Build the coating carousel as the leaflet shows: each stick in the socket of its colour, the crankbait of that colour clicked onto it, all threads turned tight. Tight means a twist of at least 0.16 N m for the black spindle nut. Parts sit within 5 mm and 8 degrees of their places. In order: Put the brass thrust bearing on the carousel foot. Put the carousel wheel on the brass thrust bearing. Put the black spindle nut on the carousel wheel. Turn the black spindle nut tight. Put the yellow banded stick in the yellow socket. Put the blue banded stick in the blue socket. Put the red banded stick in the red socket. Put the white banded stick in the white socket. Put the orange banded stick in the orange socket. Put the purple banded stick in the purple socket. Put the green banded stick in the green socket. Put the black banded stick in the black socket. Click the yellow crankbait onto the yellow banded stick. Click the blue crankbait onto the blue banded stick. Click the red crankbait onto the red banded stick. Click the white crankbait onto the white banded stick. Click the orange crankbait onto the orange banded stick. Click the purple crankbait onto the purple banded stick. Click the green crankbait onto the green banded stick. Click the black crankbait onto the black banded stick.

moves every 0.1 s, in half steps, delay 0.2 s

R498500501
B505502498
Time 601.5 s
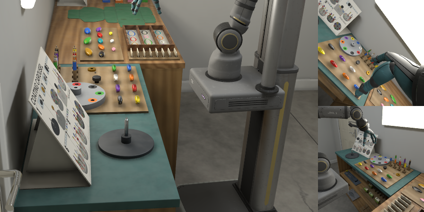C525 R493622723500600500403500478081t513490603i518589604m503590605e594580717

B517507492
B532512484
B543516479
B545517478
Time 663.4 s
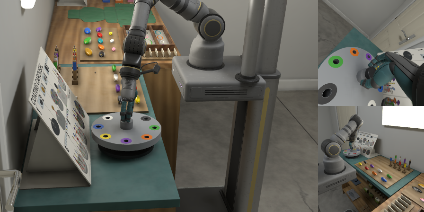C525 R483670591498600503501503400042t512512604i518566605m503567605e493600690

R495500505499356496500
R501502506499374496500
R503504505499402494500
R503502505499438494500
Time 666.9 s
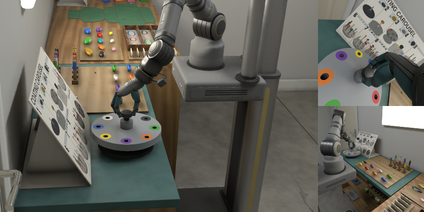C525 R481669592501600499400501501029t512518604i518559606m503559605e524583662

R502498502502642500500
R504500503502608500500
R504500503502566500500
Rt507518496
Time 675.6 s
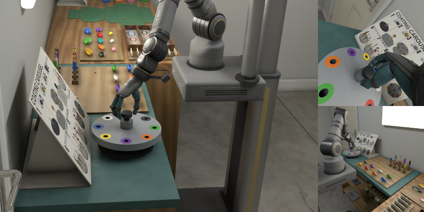C525 R482669592500600501429501430042t512512605i518566605m503567605e519577673

R492492498496368499500
R488482498492364498500
R486480499493360496500
R487484504495358495500
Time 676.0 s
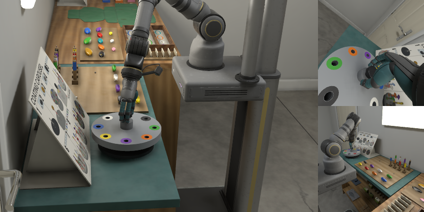C525 R483671592498600503491503400042t512512605i518566605m503567605e498593688

R491492506497356495500
R497500505499354496500
R501502506499372494500
R503504505499402494500
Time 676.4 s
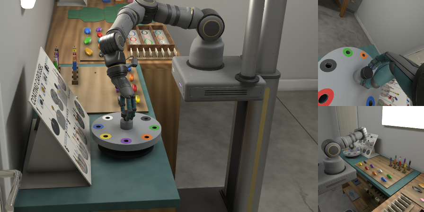C525 R481668591497600501561502421042t512512605i518566605m503567605e490615684

R505502505499438496500
hold
hold
Rt500501500i500499500m500499500
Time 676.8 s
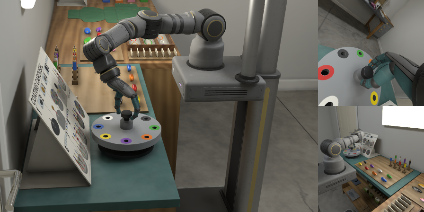C525 R482669592500600499589500454042t512512605i518566605m503567605e495621670

Rt500505500i500495500m500495500
R500500502
Rt500505500i500495500m500495500
Rt500505500i500494500m500495500
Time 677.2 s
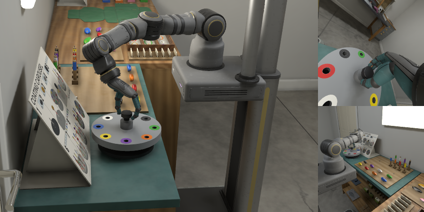C525 R482669592500600499589500455036t512515605i518563606m503564605e496621669

Rt501500500i500494500m500495500
Rt500499500i500499500m500495500
Rt500502499i500497499m500499499
Rt501510498i500494498m500498499
Rt501516497i499490498m500497499
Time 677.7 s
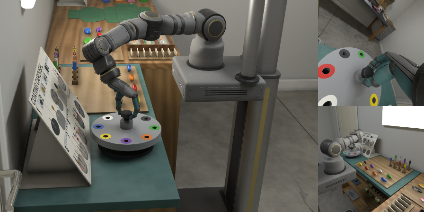C525 R482669591500600499589500455032t513515605i518560606m503559606e496621669

Rt501514498
R498498502500526500500m500496499e481498535
R498498502500566500500i500490498
R498498502500606500500t501513497
R500498502498632500500t501515496i500489497m501495498e463438631
R499498504498644500500t501516496i499487497
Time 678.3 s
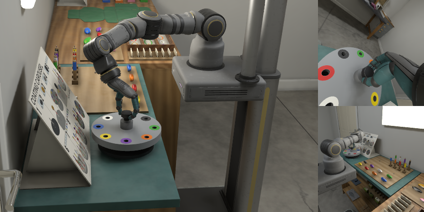C525 R482669591499600500581501441029t513518605i518560606m503559605e492619678

R501500504496650497500
R503502505496648497500
R503504505495642497500t501517496
R503504505496636499500
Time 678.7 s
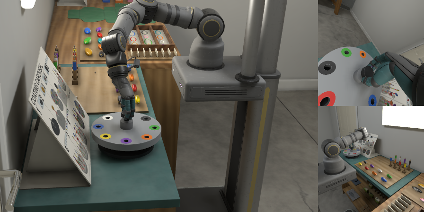C525 R482669591498600502519502402029t512517604i519559606m504558605e492601690

R501500506496634499500t505517496
R497496505496636501500t505517496e647420397
R497494504494642501500
R498496502495646503500
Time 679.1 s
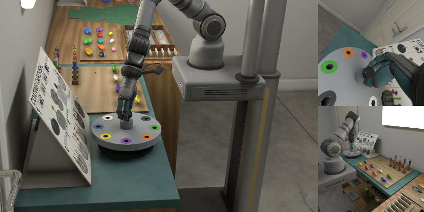C525 R482670592500600502450502414029t508519604i518560606m504560605e514579677

R498496502497650504500
R500496502499652504500
R500498502502652502500
R502498502502652502500
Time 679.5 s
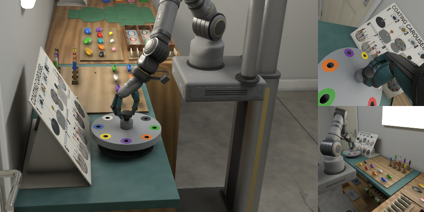C525 R482669592501600500407501462029t510519604i519560606m504560605e523579668

R502498502502648500500
R504498503502640500500t503517496i499490497m500496499
R504498503502606500500
R505498503502566500500
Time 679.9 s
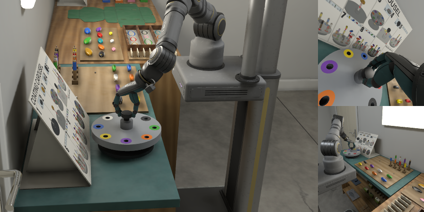C525 R481669592500600499412500548029t509517604i518558606m504559605e525596651

hold
hold
hold
hold
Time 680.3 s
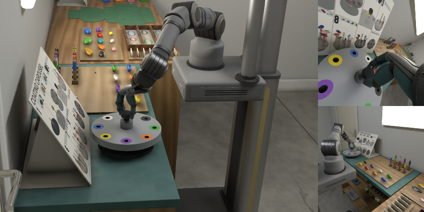C525 R481669592499600500436500577029t509518604i518559606m504559605e525605646

R502498502t502514497i499490498
R502498502500498498500t501506499i500496499m500498499
R502498502500496498500t500499500i500501500m500501500
R502498502500486498500m500501500
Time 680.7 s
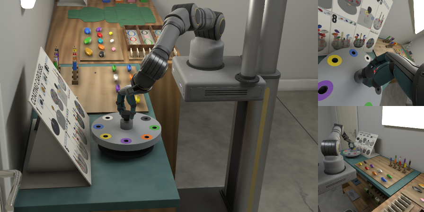C525 R482669592499600500437499577029t509518604i519559606m504559605e525606646

R500498502500452500500t500498500i500501500m500502500e494442529
R500498502500412500500t500498500i500502500m500502500
R500498502500380500500t500495500i500505500m500505500
R502498502500364500500t501495500i499506500m500505500
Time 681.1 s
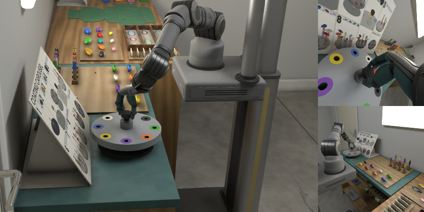C525 R481669592500600500428500569033t510516604i519562606m503561605e525603647

R503498505500358500500t502496501i499504500
R503498505500356500500t503499501
R505498505500356500500
R503500505500356500500
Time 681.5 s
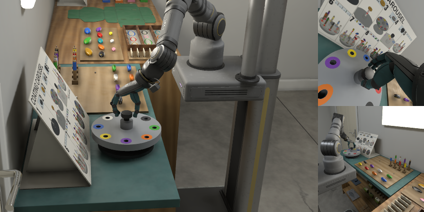C525 R481669591499600500400499497043t511511605i518567606m503566605e525583661

R504500503500360498500e452476578
R503502505500364498500
R500502502500366500500
R498498502498368500500
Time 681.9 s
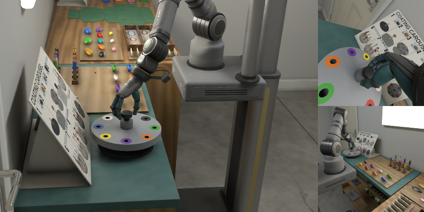C525 R482669592500600501423501436042t512512605i518567606m503567605e522577670

R492492498496368499500
R488484498492364498500
R486480499493360496500
R487484504493358494500
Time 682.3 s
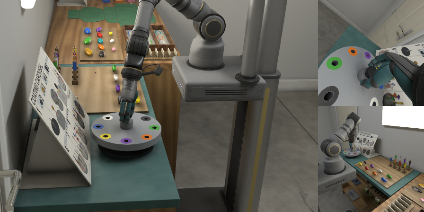C525 R483671592498600504491503400042t512512605i518567606m503567605e497593687

R491492504497356495500
R497500505497354495500
R501502506499372496500
R505504507499402494500
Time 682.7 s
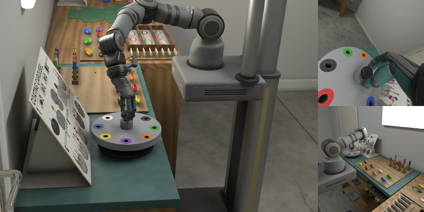C525 R481669591497600501561502421042t512512605i518567606m503567605e490615684

R505502505501438496500
hold
hold
R501500504t500501500i500499500m500499500
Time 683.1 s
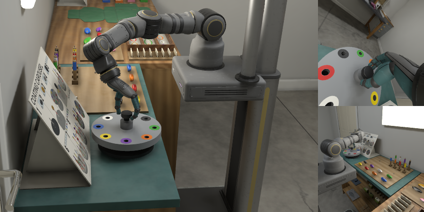C525 R482669592499600499588500452042t512512605i518567606m503567605e494620672

Rt500506500i500494500m500495500
hold
Rt500506500i500494500m500495500
Rt500503500i500493500m500495500
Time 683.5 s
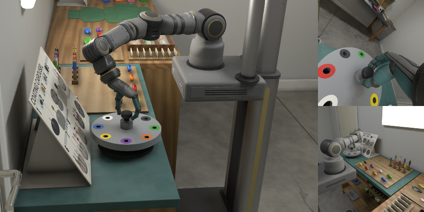C525 R482669592499600500589500455035t512515605i518563606m503563605e496621669

Rt500500499i500498499m500495500
Rm500497500
Rt501509498i500494498m500499499
Rt501516497i499490498m500498499
hold
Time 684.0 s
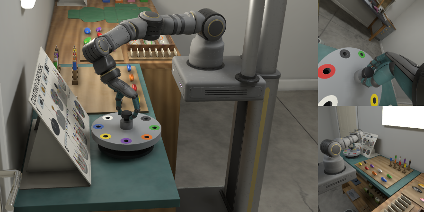C525 R482669592499600500589500455031t513516604i518560605m503560605e496621669

Rm500496499
R498498500500522500500e484504527
R498498500500558500500
R498498502498590500500i500490498
R498498502498610500500t501515497i500489498
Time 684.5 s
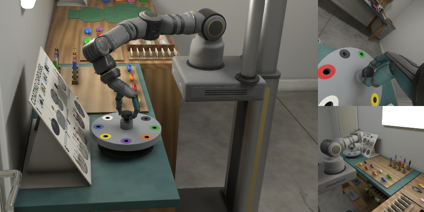C525 R482669592499600500587501451030t512518604i518560605m503560605e495621670

R500498502496620499500t501517496i499487497m500495498
R500498502496622499500
R502498502496624497500
R502500502496624497500t501518496
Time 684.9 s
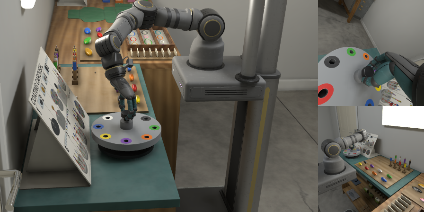C525 R482669592498600501541501409029t513518605i518560606m503559605e489611689

R501502504498622498500e593340464
R501502504498622500500
R499500506498622500500
R497498505496624499500e645410401
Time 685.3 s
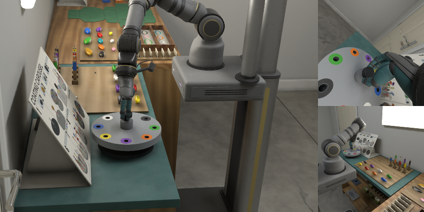C525 R482670591499600501486501401029t511518604i518559605m503559605e496595689

R495496505496626499500t506517496
R495496503496626501500
R495496503497626504500
R497498504499626504500
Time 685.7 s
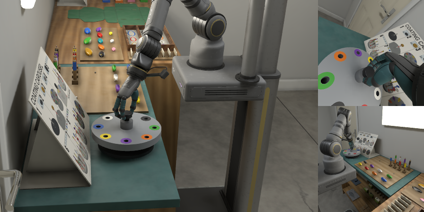C525 R482669592501600501424501435029t511519604i518561606m503561605e520577672

R497498504499626504500
R500498502500624502500
R500498502500624502500
R502498502500622500500
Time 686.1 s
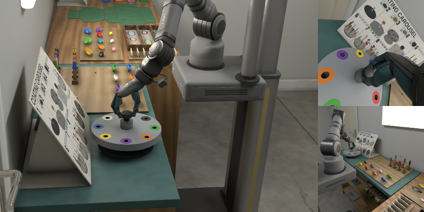C525 R482669592500600499400500495029t513518605i518560606m503559605e525582662

R502498502502622500500
R502498502502622500500
R501498504502600500500
R503498505500564500500
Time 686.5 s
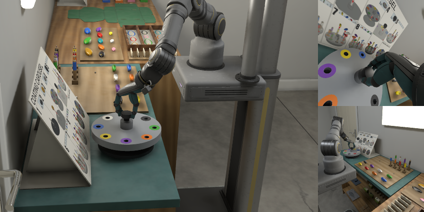C525 R481669591500600499418500557029t512518605i518559606m503559605e525596651

hold
hold
hold
hold
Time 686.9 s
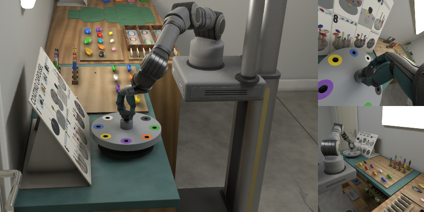C525 R482669592499600499436500577029t513518605i518560606m503559605e525605646

Rt501517496
Rt501508499i500494499m500498500
R502498502500498498500t500499500i500501500m500501500
R502498502500494498500
R500498502500486498500t500498500i500502500m500502500
R500498502500450500500t500498500i500502500m500502500e496442528
R498498502500412500500t500497500i500503500m500504500
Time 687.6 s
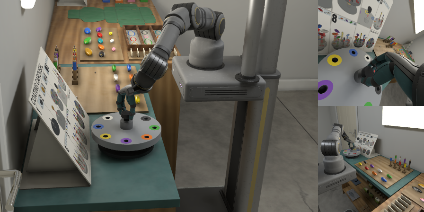C525 R482669592500600500436500577032t513516605i518562606m503560605e525604647

R500498502500378502500t500496500i500505500m500505500
R502498502500362500500
R504498503500354500500i500502499
R505500503502352500500e490418588
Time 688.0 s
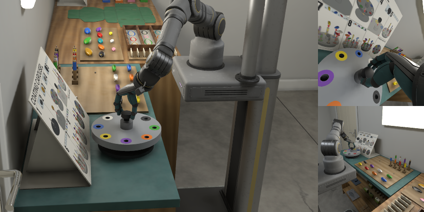C525 R481669591499600500409500542039t513513605i518566606m503565605e525590655

R503500505500352500500
R505500505500354500500
R503500505500356498500
R503502505500360500500
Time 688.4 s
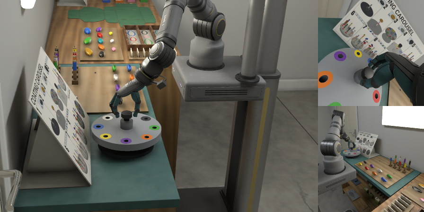C525 R481669592500600500406500467042t513512605i518567605m503566605e523579668

R500500502500364500500
R496496499496368499500
R492490498494368499500m501500500
R488482500492364498500
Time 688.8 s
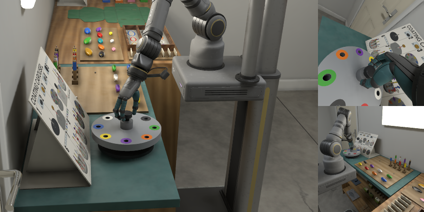C525 R483671592500600503445502416042t513512605i518567605m503566605e514579677

R485482501493376496500
R487488504493402496500
R491496504495436495500
hold
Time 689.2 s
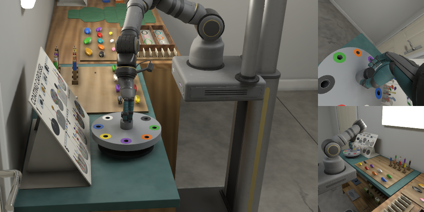C525 R482670591498600502519502402042t513512605i518567605m504566605e491605690

hold
hold
R500498502500498500500t500505499i500495500m500495500
hold
